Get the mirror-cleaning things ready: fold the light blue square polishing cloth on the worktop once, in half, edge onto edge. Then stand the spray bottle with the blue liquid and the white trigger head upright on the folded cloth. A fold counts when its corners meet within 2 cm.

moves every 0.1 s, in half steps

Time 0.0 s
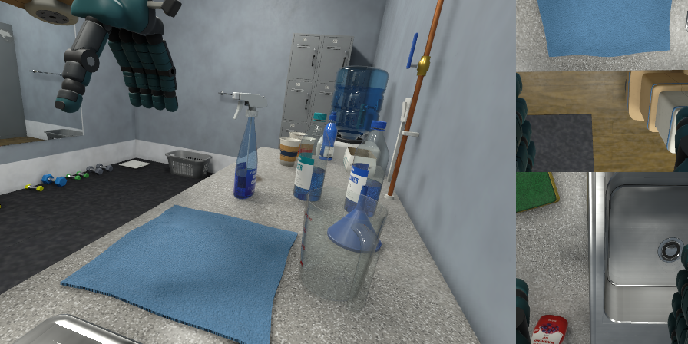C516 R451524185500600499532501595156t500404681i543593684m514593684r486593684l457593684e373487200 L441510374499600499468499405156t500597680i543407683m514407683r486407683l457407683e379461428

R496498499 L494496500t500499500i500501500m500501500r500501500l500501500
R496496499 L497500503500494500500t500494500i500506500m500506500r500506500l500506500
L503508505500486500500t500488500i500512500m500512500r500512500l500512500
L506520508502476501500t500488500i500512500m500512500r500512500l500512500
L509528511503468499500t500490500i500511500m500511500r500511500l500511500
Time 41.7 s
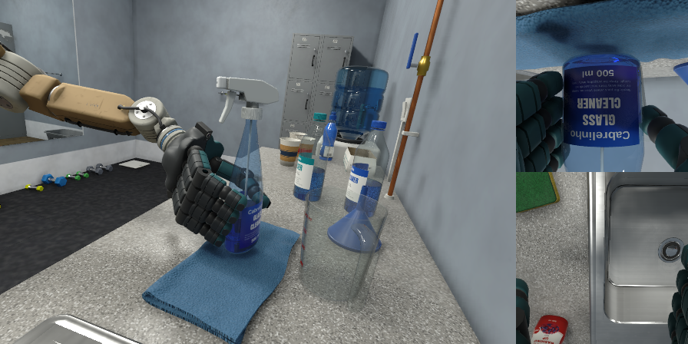C516 R451524185500600499532501595156t500404681i543593684m514593684r486593684l457593684e373487200 L499549359575542449556500583077t500552683i543449686m514449686r486449686l457449686e367510407

L496494499500500500500
hold
L496498499
L496508499
L496516499
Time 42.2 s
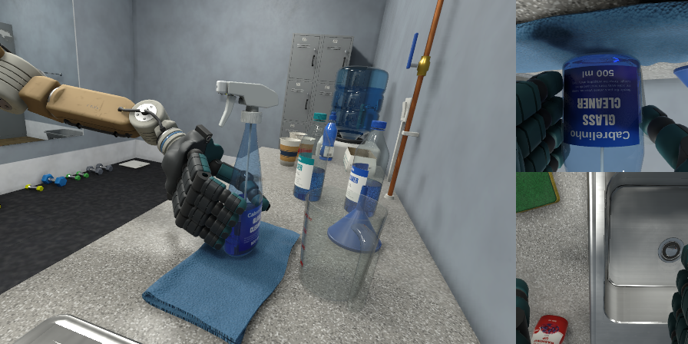C516 R451524185500600499532501595156t500404681i543593684m514593684r486593684l457593684e373487200 L499551359575542449556500583077t500552683i543449686m514449686r486449686l457449686e367511407

L496514499
L496508499
L496504499
hold
hold
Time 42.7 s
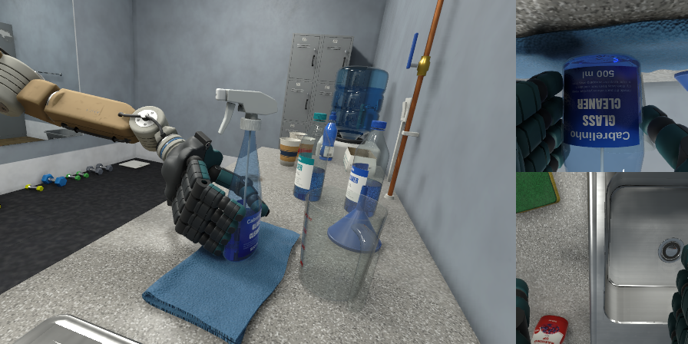C516 R450524185500600499532501595156t500404681i543593684m514593684r486593684l457593684e373487200 L499554359575542449556500583077t500552683i543449686m514449686r486449686l457449686e367512405

hold
L498502499t500522498i500487499m500487499r500487499l500487499
hold
Lt500523498i500487499m500487499r500487499l500487499
Lt500522496i500487498m500487498r500487498l500487498
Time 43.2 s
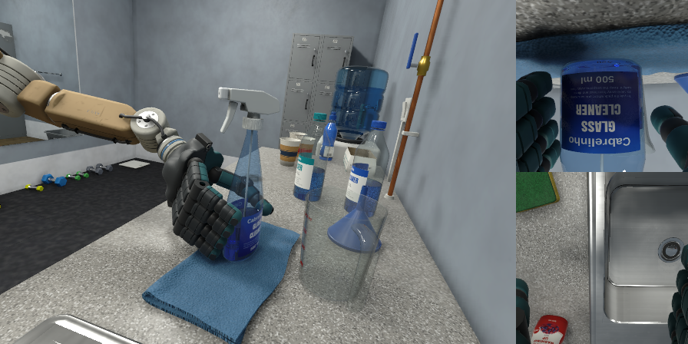C516 R451524185500600499532501595156t500404681i543593684m514593684r486593684l457593684e373487200 L499555359575542449556500583108t500571682i543437685m514437685r486437685l457437685e367512405

Lt500516498i500489499m500489499r500489499l500489499
Lt500509499i500491499m500491499r500491499l500491499
Lt500503500i500493500m500493500r500493500l500493500
L496496499i500495500m500495500r500495500l500495500
Lt500499501
Lt500499500
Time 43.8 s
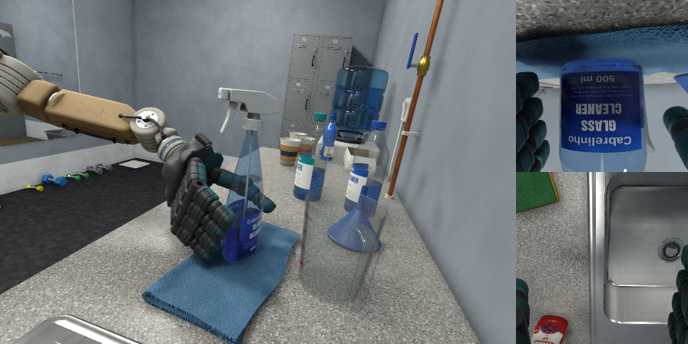C516 R451524185500600499532501595156t500404681i543593684m514593684r486593684l457593684e373487200 L499555359575542449556500583131t500581680i543423684m514423684r486423684l457423684e367512405

Lt500499500
Lt500499500
L494494500
L482482509
L470470520500502500500
L454458531500504500500
L444452536500504500500
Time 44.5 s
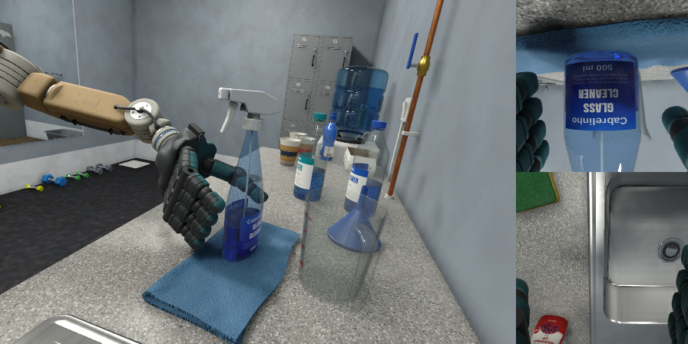C516 R451524185500600499532501595156t500404681i543593684m514593684r486593684l457593684e373487200 L493550363574542448557500582131t500580680i543423684m514423684r486423684l457423684e362507412

L437454538500506500500
L436456540501508498500
L436458540499510497500
L439460538498510499500
L448466535500508500500
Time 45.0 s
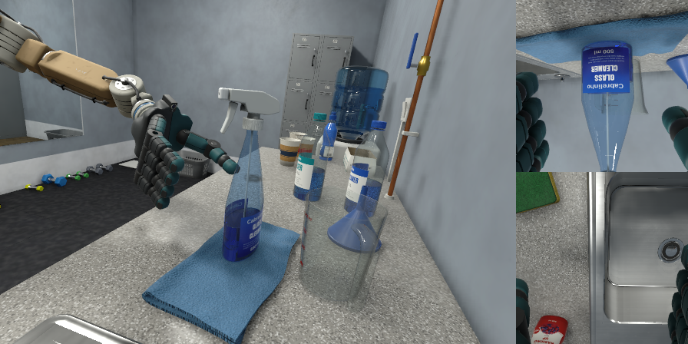C516 R450524185500600499532501595156t500404681i543593684m514593684r486593684l457593684e373487200 L476539375570543443563501578131t500580680i543423684m514423684r486423684l457423684e351487430

L459472526501506498500
L478482514
L491490503
L496494501
hold
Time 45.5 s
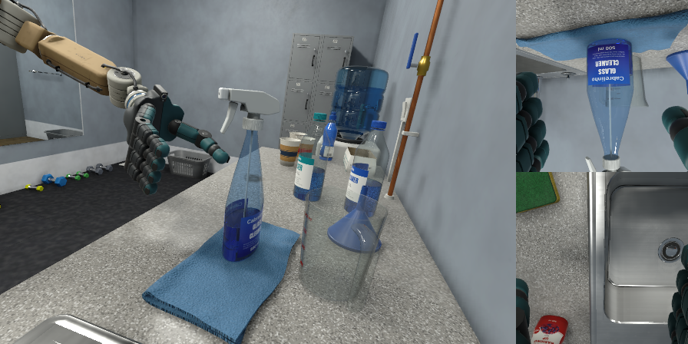C516 R451524185500600499532501595156t500404681i543593684m514593684r486593684l457593684e373487200 L471536378569542442564500576131t500580680i543423684m514423684r486423684l457423684e349478434

hold
hold
hold
hold
hold
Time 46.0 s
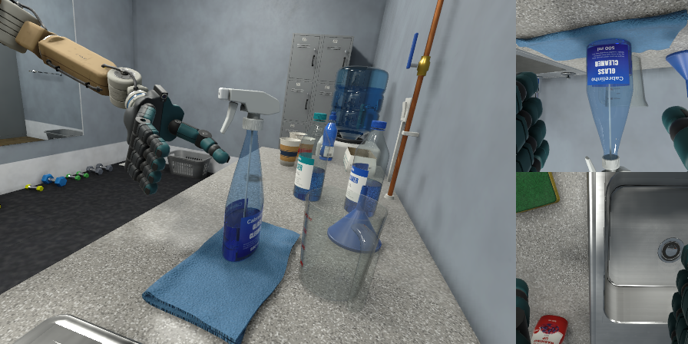C516 R451524185500600499532501595156t500404681i543593684m514593684r486593684l457593684e373487200 L471536378569542442564500576131t500580680i543423684m514423684r486423684l457423684e348478434

hold
hold
hold
hold
hold
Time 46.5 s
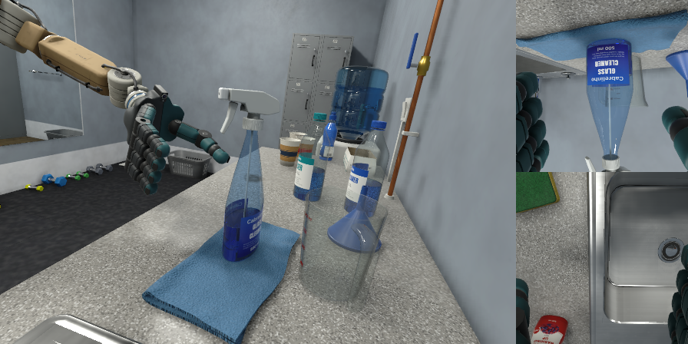C516 R451524185500600499532501595156t500404681i543593684m514593684r486593684l457593684e373487200 L471536378569542442564500576131t500580680i543423684m514423684r486423684l457423684e348478434

done
